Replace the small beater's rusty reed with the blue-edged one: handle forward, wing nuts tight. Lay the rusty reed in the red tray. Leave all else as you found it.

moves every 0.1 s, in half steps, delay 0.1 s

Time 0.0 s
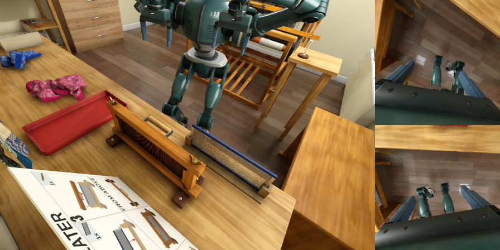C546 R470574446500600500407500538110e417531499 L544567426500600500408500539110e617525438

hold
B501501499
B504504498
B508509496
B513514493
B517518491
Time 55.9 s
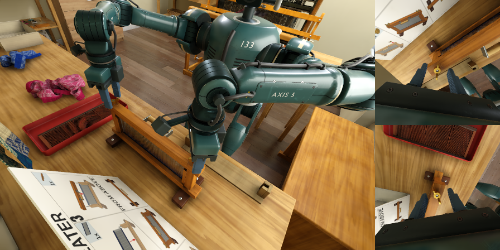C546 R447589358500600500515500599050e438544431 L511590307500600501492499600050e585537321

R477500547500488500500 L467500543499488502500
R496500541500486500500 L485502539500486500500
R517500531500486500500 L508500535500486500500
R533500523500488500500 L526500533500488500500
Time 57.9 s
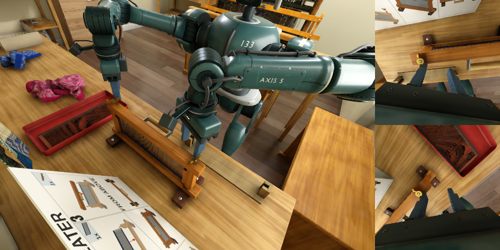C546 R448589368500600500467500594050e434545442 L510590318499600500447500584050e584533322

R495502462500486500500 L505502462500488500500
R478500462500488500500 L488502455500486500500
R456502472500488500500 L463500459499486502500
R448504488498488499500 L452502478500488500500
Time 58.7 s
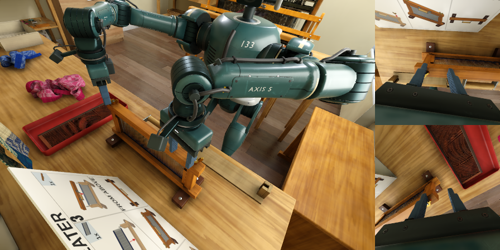C546 R439590362500600500449500586050e435546437 L502591310500600500431500572050e576535323

R531500532501486498500 L522498538500488500500
R543498515500486500500 L538498522500486500500
R539498493500486500500 L539500500500486500500
R527500475500486500500 L531500480500486500500
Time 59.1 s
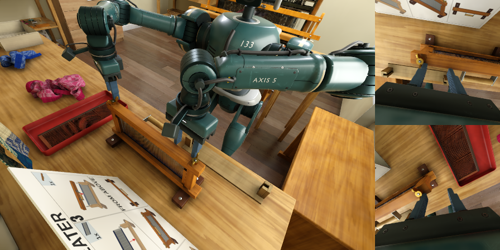C546 R445590368500600500441500581050e434546442 L507591317500600500425500566050e581532323

R506500463501486498500 L515500464501486498500
R488500458500486500500 L500502454501486498500
R467500460499488502500 L477502452499488502500
R455502473500488500500 L462502464500488500500
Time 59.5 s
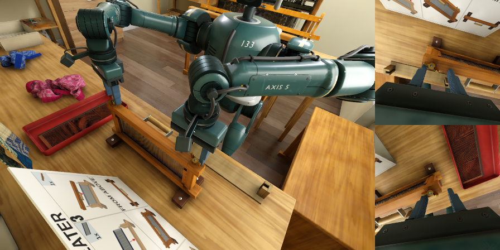C546 R445589360500600500433500574050e436546435 L509591309500600500418500557050e584533322

R456502496498488499500 L459500486500488500500
R467502516500488500500 L463500508499488502500e464496514
R483502532500488500500e490496532 L476500527499488502500
R499502540500488500500 L490500539499488502500
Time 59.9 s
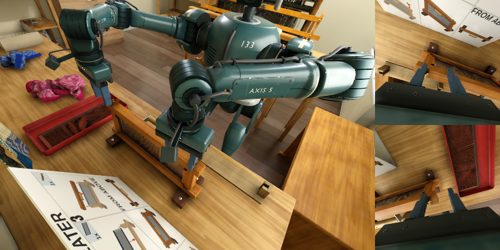C546 R438590360500600500426500567050e436547434 L502591307500600500413500549050e575535324

R520500541502488501500 L512500542500488500500
R537498528502486501500 L528500537500486500500
R538498505500486500500 L536500515500486500500
R532500486500486500500 L535500492500486500500
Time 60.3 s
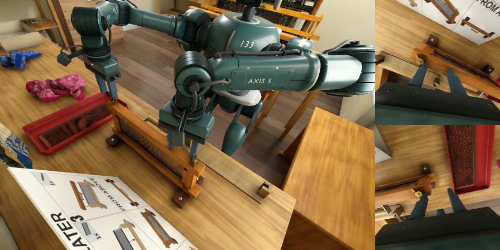C546 R442590367500600500420500560050e434546441 L504591315499600499409500541050e578532324

R520502468501486498500 L525500471501488498500
R505500455501486498500 L514500456501488498500
R482500453500488500500 L493500447500486500500
R471502461499488502495 L481502450499488502494
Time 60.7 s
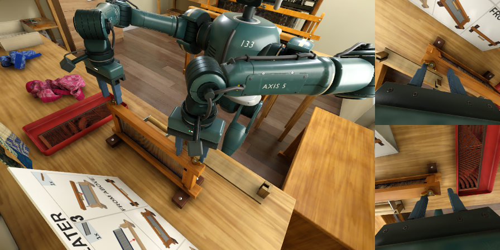C546 R444590360500600500415500552050e436546435 L508591309500600500405500532050e582532323

R501502484 L504502483500492500500e504496501
R535500502498498499482 L532500513500498500480e536486498
R534500507 L530500516
R512504504 L513504506
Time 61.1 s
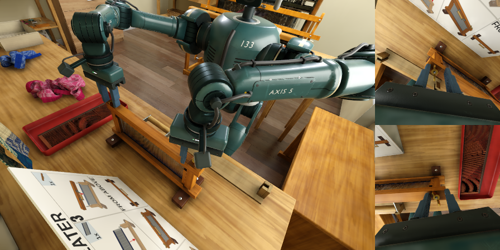C546 R447590357500600500412500548031e437546431 L511591307500600500404499527031e583532323

L500504500
hold
hold
R500500500502500501500 L501500498
R500502500502500501472 L501500498498500499472
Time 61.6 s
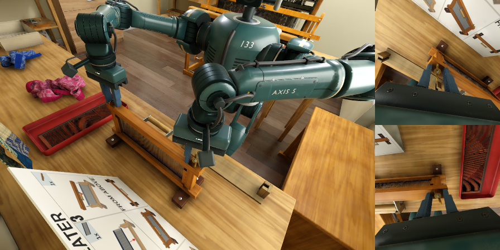C546 R447590357500600500412500548028e437547431 L511592307500600500404500527028e585532323

R500500500
hold
hold
R500500500500508500500 L500500500500506500500
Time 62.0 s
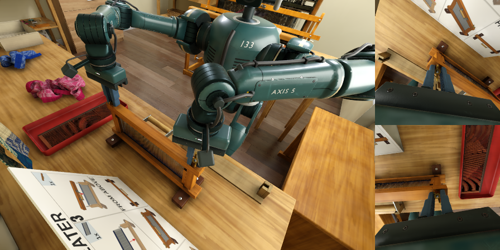C546 R447591357500600500412500548015e437546431 L511592307500600499404500527015e585532323

R500500500500542500500 L500500500500540500500
R500500500500578500500 L500500500500578500500
R500500500500594500500e502488501 L502500501500596500500e502512494
R500500500500598500500 L503500500500598500500
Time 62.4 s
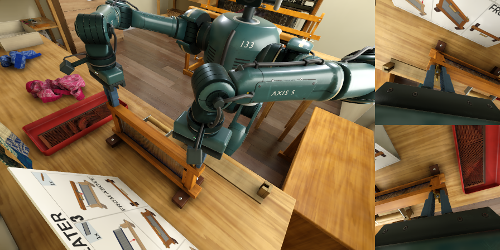C546 R447591357500600500431500572014e437546431 L511592307500600499416500555015e585534322

R500500500500600500500 L501500498500598500500
R500500500500600500500 L501500498498598499500e501510496
R500500500500600500500 L501500498498598499500
R500500500502600501500 L501500498498600499500
